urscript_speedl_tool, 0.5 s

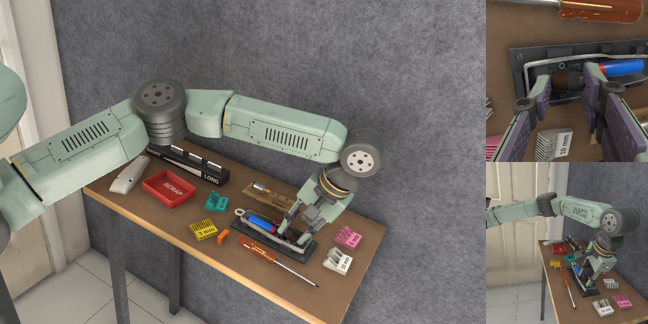R 162 559 615, -29 94 19, -79 -34 51, 32. Camera 1406, 5 55 84, 100 -9 0

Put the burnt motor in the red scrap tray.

speedl(in_tool([-0.002, 0.000, -0.004, 0.00, 0.00, 0.00]), a=5)
rq_move(205)
